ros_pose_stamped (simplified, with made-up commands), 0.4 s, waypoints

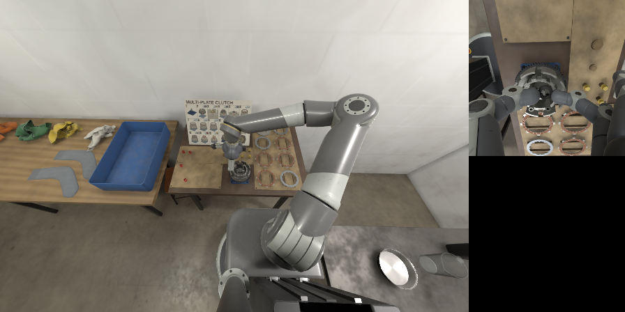R 455 180 132, 1 1 -100, 100 -8 1, 16, tips 0 -22 158, 30 106 171, 0 17 160, -30 102 172. Camera 10 158 875, 55 1 -84, 3 -100 0
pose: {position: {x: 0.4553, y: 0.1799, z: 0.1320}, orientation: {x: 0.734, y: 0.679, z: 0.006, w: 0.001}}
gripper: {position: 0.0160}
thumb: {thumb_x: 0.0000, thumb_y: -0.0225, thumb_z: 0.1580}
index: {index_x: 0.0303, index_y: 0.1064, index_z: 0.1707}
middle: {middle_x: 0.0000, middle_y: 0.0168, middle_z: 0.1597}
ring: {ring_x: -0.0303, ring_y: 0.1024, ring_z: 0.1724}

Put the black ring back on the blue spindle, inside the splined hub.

pose: {position: {x: 0.4408, y: 0.1363, z: 0.1230}, orientation: {x: 0.706, y: 0.708, z: 0.001, w: -0.002}}
gripper: {position: 0.0010}
thumb: {thumb_x: 0.0000, thumb_y: -0.0204, thumb_z: 0.1563}
index: {index_x: 0.0303, index_y: 0.1024, index_z: 0.1727}
middle: {middle_x: 0.0000, middle_y: 0.0123, middle_z: 0.1578}
ring: {ring_x: -0.0303, ring_y: 0.0996, ring_z: 0.1739}
